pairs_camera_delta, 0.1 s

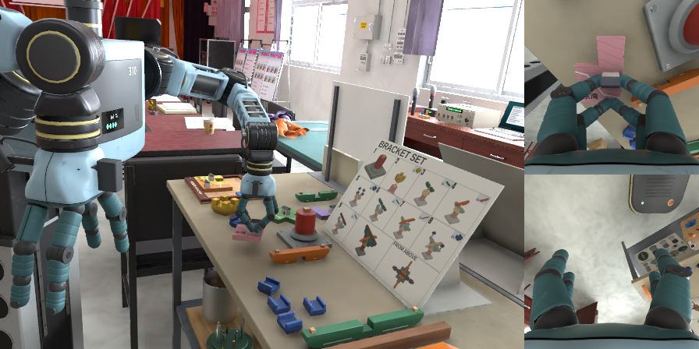R -201 98 487, -6 95 29, 19 -27 94, 112, tips 19 -66 131, 19 66 131, -19 66 131, -19 -66 131. L -15 123 1091, -6 96 28, 99 9 -12, 15, tips 19 14 131, 19 -17 131, -19 -6 127, -19 4 127. Base. Camera 503, 6 -96 -29

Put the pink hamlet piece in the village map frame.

R: position x=+0 y=+0 z=+0 rotation rx=+0.0 ry=+0.0 rz=-0.1 | L: position x=+11 y=-63 z=+18 rotation rx=-0.3 ry=+6.9 rz=+2.7 grip=-15 thumb thumb_x=+0 thumb_y=-20 thumb_z=-9 index index_x=+0 index_y=+32 index_z=-17 middle middle_x=+0 middle_y=+19 middle_z=-11 ring ring_x=+0 ring_y=-18 ring_z=-11
